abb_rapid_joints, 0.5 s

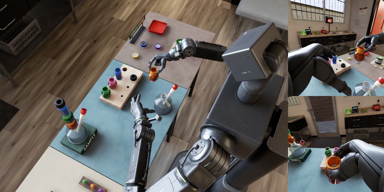R joints -1 46 -9 123 57 -48 50, 465 -174 253, 7 74 -67, 100 -9 0, 29, tips 12 19 104, 19 61 105, 5 61 105, -8 35 47, -19 35 43. L joints 32 54 -65 130 16 -26 87, 403 17 262, 0 -77 -64, -94 23 -26, 81, tips 13 10 103, 18 -89 104, 3 -90 105, -11 -90 102, -24 -88 86. Torso joints 880. Base. Camera 121 509 1257, 27 -45 -85, -86 -50 0
T_ROB_R: MoveAbsJ [-0.9,46.3,-9.4,123.1,57.2,-48.4,50.0], vmax, fine, tool0;
T_ROB_R: g_MoveTo 29.4;
T_ROB_R: Set_thumb [11.6,19.1,104.0];
T_ROB_R: Set_index [19.1,60.8,105.1];
T_ROB_R: Set_middle [4.5,61.3,105.3];
T_ROB_R: Set_ring [-8.1,35.1,47.0];
T_ROB_R: Set_little [-18.5,35.4,42.9];
T_ROB_L: MoveAbsJ [32.0,54.2,-65.2,130.1,16.5,-25.9,86.8], vmax, fine, tool0;
T_ROB_L: g_MoveTo 80.6;
T_ROB_L: Set_thumb [12.6,10.3,103.3];
T_ROB_L: Set_index [17.7,-89.0,104.3];
T_ROB_L: Set_middle [3.3,-89.5,105.3];
T_ROB_L: Set_ring [-10.5,-90.1,102.1];
T_ROB_L: Set_little [-23.6,-87.9,85.7];
Set_torso [880.1];
Set_base [0.0,0.0,0.0];

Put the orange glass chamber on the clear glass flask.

T_ROB_R: MoveAbsJ [-11.6,52.2,-11.3,127.1,70.9,-41.2,32.0], vmax, fine, tool0;
T_ROB_R: g_MoveTo 14.7;
T_ROB_R: Set_thumb [13.7,45.0,95.1];
T_ROB_R: Set_index [17.9,47.7,101.9];
T_ROB_R: Set_middle [4.5,47.0,100.6];
T_ROB_R: Set_ring [-8.2,35.2,46.8];
T_ROB_R: Set_little [-18.3,35.5,43.0];
T_ROB_L: MoveAbsJ [32.1,54.2,-65.2,130.0,16.5,-25.9,86.7], vmax, fine, tool0;
Set_base [0.0,-0.3,0.0];
